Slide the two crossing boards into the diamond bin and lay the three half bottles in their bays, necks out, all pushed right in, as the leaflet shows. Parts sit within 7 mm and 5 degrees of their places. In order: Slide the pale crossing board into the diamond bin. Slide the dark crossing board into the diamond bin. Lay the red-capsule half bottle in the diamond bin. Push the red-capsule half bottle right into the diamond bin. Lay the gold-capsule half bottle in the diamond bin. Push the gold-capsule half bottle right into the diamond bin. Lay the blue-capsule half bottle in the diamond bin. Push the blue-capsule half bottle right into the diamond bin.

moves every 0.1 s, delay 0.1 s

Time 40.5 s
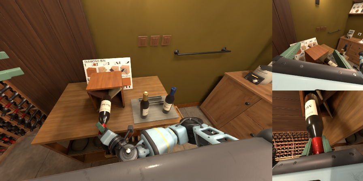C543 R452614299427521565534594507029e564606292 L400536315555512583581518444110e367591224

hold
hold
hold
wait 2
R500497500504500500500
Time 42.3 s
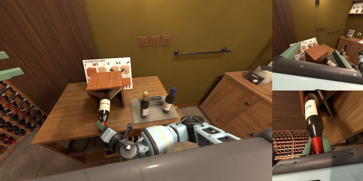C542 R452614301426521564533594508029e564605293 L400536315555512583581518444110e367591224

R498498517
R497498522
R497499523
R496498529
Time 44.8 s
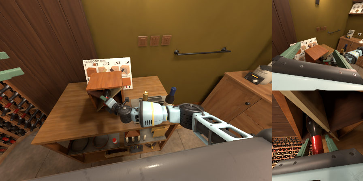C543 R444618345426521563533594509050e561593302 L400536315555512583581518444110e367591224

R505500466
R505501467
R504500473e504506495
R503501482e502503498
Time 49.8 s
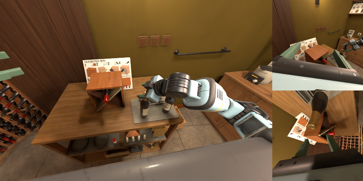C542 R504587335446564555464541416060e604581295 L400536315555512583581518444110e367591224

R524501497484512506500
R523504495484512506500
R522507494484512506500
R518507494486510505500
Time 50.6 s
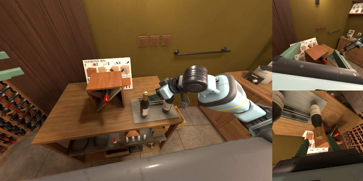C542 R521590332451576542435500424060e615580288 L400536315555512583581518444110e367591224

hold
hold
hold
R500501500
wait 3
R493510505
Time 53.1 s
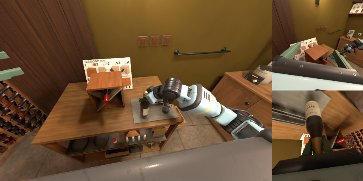C542 R509608341451576542435500424029e604590290 L400536315555512583581518444110e367591224

hold
R500493500e501494504
R500479501
R496462499501499499500
R491454494505497498500
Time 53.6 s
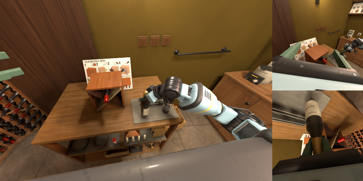C543 R509606340452577542435500424029e604588292 L400536314555512583581518444110e367591224

R485461488508494496500
R480477484511492494500
R476494482513491493500
R475505482513491493500
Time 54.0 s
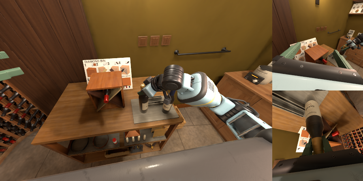C542 R504591337453575546441513420029e598582299 L400536315555512583581518444110e367591224

R475510481513490493500
R475513480513490492500
R475515480513490492500
R475516480513490493500
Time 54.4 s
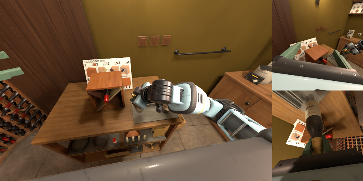C543 R493595329454570555455535418029e589585301 L400536315555512583581518444110e367591224

R475517480513490494500
R475517479514491493500
R475517479514491493500
R475517479514490493500e478506501
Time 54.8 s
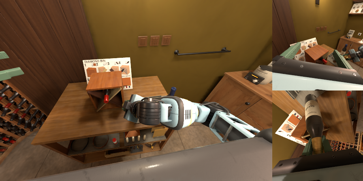C543 R482603320452563561472555421029e581590301 L400536315555512583581518444110e367591224

R476516479514490493500e479505501
R476516479514490493500e477507500
R476517479514490493500e476508499
R476517480515490494500e476507498
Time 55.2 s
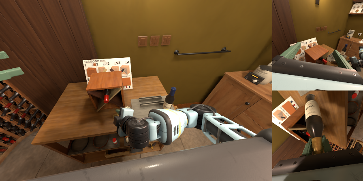C542 R471611311448555566489572431029e571593301 L400536315555512583581518444110e367591224

R476515480515491494500e476505497
R477516480515491493500e475505497
R477515481515491493500e475504497
R477516483515490493500e476503497
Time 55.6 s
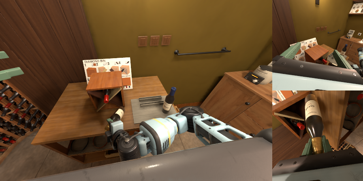C542 R461618303443545568505585447029e561596300 L400535315555512583581518444110e367591224

R477513486516491494500e477501497
R478513488516491494500e477500497
R478511490516491493500e477499497
R478509494516492494500e478497498
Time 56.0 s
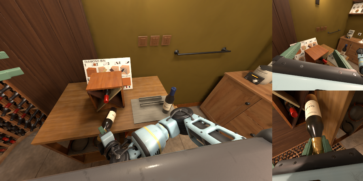C543 R451625296436536568519593468029e551597298 L400536315555512583581518444110e367591224

R479507498517492494500
R480505502517493494500
R482502504516494495500
R486501504514495496500
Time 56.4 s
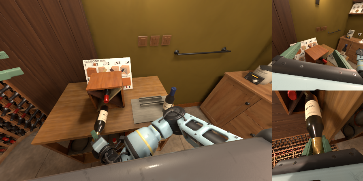C543 R441629295431527567530595492029e543595298 L400536315555512583581518444110e367591224

R491500504510497498500
R496499502506498499500
hold
hold
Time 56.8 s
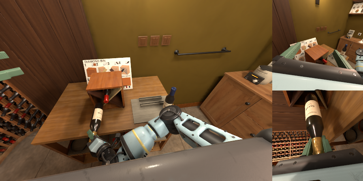C543 R437630296427522565533594506029e540593298 L400536315555512583581518444110e367591224

hold
R500498500
hold
R499499503
R498500509
R497500514503499501500e500494504
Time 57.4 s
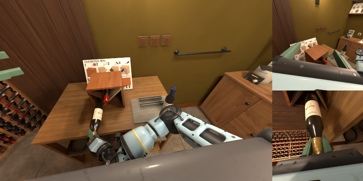C543 R437630296428522565534594506029e540593298 L400536315555512583581518444110e367591224

R497499517e500492505
R498499518
R498498520
R497498523
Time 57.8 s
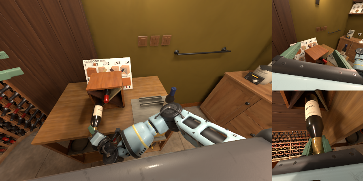C543 R435631304427521564533594506029e540591300 L400536315555512583581518444110e367591224

R496497530
R495498536e499490505
R494497539e497490505
R494498539e496492503
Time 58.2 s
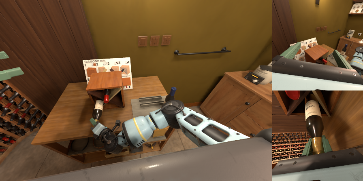C543 R433631316427521564533594506029e541588302 L400536315555512583581518444110e367591224

R495498539e496494502
R495497538e494495501
R494498537e492496499
R494500531
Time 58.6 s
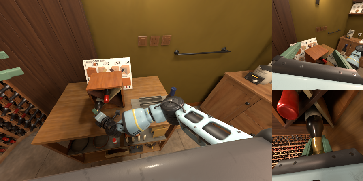C543 R430631333426522564533594506029e539584303 L400536315555512583581518444110e367591224

R495503521503501500500
R495508510
R495508505
R496506502
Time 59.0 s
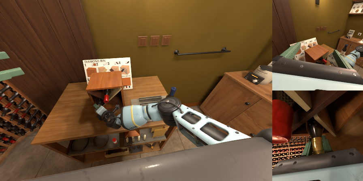C543 R428633343427522565533594506029e536585302 L400536315555512583581518444110e367591224

R498503500
hold
hold
hold
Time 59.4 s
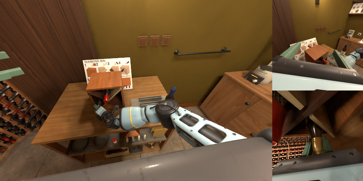C542 R426635344427521565533594507029e534586300 L400536315555512583581518444110e367591224

hold
R500501500501500500520
hold
hold
hold
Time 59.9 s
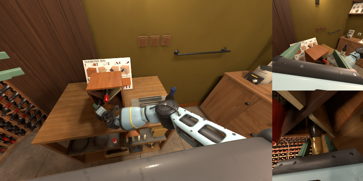C542 R426636344427521565533594507046e533587300 L400536315555512583581518444110e367591224

R501500493
R502500482
R504500473
R506500467e507502502
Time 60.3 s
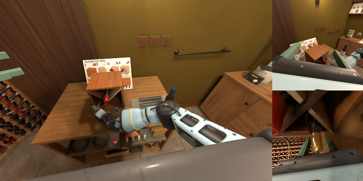C542 R427636339427520565533594508049e535587300 L400536315555512583581518444110e367591224

R505500467
R504499473
R503500481
R501500491
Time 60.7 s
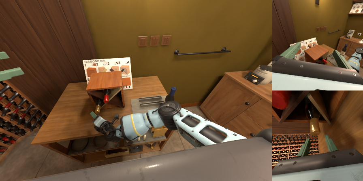C542 R429636327427520565533594508049e537589300 L400536315555512583581518444110e367591224

hold
hold
hold
R500499500501500500460
R500499500501500500460
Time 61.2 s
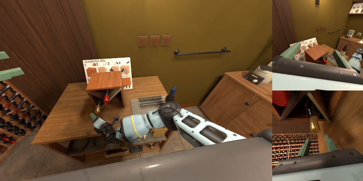C542 R429636325427520565533594508049e538589300 L400536315555512583581518444110e367591224

R500500500500500500460
R500500500500500500467
hold
hold
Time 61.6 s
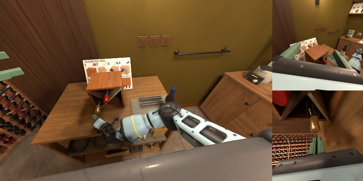C542 R429635325427520565533594509000e538589300 L400536315555512583581518444110e367591224

R502498502
R506495507
R507494513
R503496519
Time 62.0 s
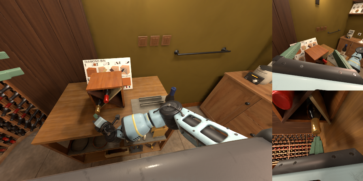C542 R431634327427520566533594509000e539589301 L400536315555512583581518444110e367591224

R500499519e499493504
R498499517500500500500
R499499513
R500499508
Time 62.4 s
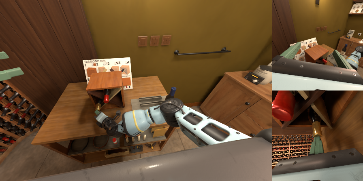C542 R431634333427520565533594509000e539586303 L400536315555512583581518444110e367591224

hold
hold
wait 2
R503500487500501500540
R506499470500501500540
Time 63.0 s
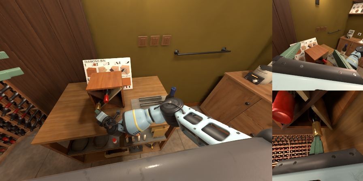C542 R431634334426520565533594508000e539586303 L400536315555512583581518444110e367591224

R511498457498502501540e508508498
R519493457495504503539e512507499
R528487466491508505500
R536481481487511506500
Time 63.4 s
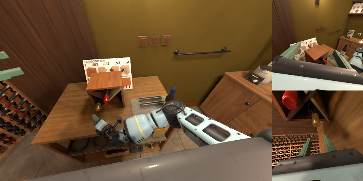C542 R436632318428521566532595504049e543589302 L400536315555512583581518444110e367591224

R540477496485513508500
R540477506484513508500e532497505
R539477512484513508500e532494506
R539477516484513509500e533493505
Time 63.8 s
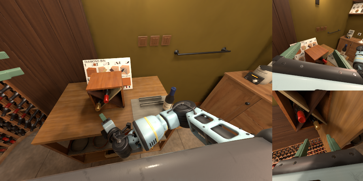C542 R452623315438530573521595479059e556590304 L400536315555512583581518444110e367591224

R540478518484514509500e534494503
R541477519485514509500e535492501
R542478520485513509500e536490500
R542478521485513509500e537489499
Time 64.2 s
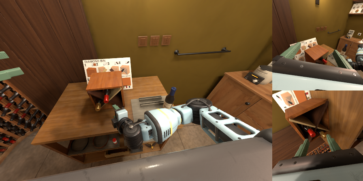C542 R467615321448539576505590457059e570587305 L400536315555512583581518444110e367591224

R543479521485513509500e537488497
R544479520485513510500e538486494
R545481519485513510500e539485492
R545481519486513510500e538484490
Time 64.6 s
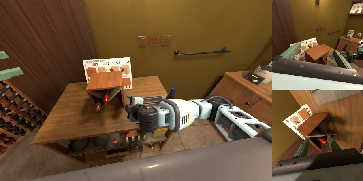C542 R488604331457551574480575437059e587581304 L400536314555512583581518444110e367591224

R546482518486514510500e539484487
R548481516486514510500e539483484
R549483513487513511500e540482481
R550484510487513511500e540482477
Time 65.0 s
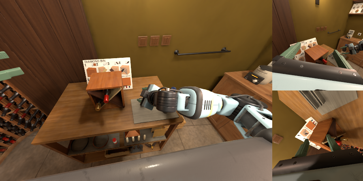C542 R508596339464561570457556429059e604574299 L400536315555512583581518444110e367591224

R551485507487513511500e539481473
R551486505487514511500
R552491502487514511500
R553492500488514511500
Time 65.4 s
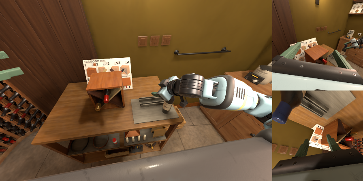C542 R530590342467569564435533431059e621566287 L400536315555512583581518444110e367591224

R554497498489514511500
R552501496489514511500
R543503496490512509500
R532504497492510507500
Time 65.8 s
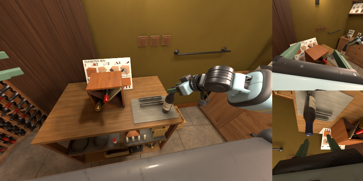C542 R550588341468574560420512442059e636558269 L400536314555512583581518444110e367591224

R518504499
R507502500498502501500
R501500500
hold
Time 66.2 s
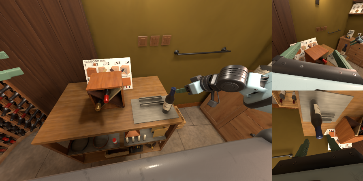C542 R562589340468577556413500451059e639554262 L400536314555512583581518444110e367591224

hold
hold
R496511506
R491522512
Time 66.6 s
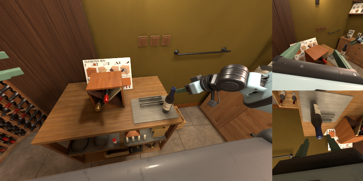C542 R562589341469577556413500451059e639554262 L400536314555512583581518444110e367591224

R489526516
R489525516
R490523515501500500500
R492521513e492510512
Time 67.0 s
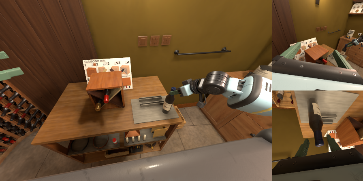C543 R557601347469577556413500451059e636560268 L400536314555512583581518444110e367591224

R493518513
R494515511
R496510507
hold
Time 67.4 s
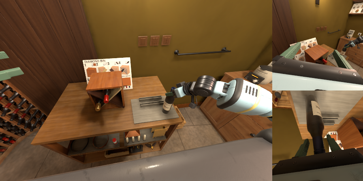C542 R554607351469576556413500451059e632565273 L400536314555512583581518444110e367591224

hold
R500500500
hold
hold
R500500500500500500460
